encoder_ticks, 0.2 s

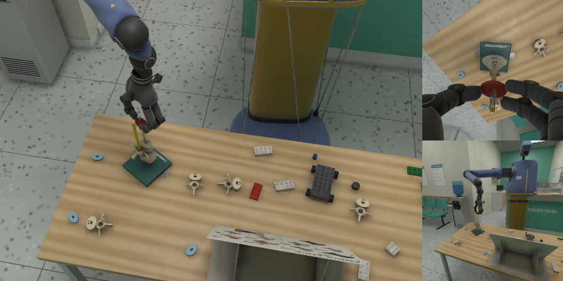R joints 88 81 -107 126 -74 -24 82, 531 -544 255, 15 -15 -98, 63 78 -2, 33, tips 0 -29 160, 15 28 160, -15 24 160. Torso joints 861. Base. Camera 1376 -249 1415, -56 -5 -83, -6 100 -1
3049,2966,825,3477,1205,1778,2984,33,0,-29,160,15,28,160,-15,24,160,861,0,0,2048

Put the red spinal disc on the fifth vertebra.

3011,2960,812,3478,1254,1709,2978,18,0,-27,158,15,25,159,-15,23,159,861,0,0,2048
